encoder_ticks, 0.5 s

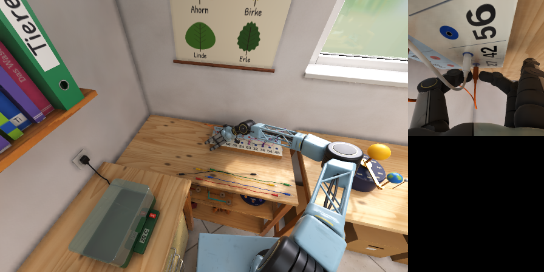R joints 45 92 74 93 102 -29 68, 865 160 64, 36 62 -69, -87 49 -2, 12, tips 0 -19 159, 30 107 171, 0 16 161, -30 105 172. Torso joints 560. Base. Camera 21 207 933, 70 4 -72, 5 -100 0
2555,3097,2885,3109,3210,1719,2820,12,0,-19,159,30,107,171,0,16,161,-30,105,172,560,0,0,2048

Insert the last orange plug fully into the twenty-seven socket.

2548,3093,2896,3100,3235,1696,2823,15,0,-20,158,30,122,159,0,18,160,-30,124,158,560,0,0,2048
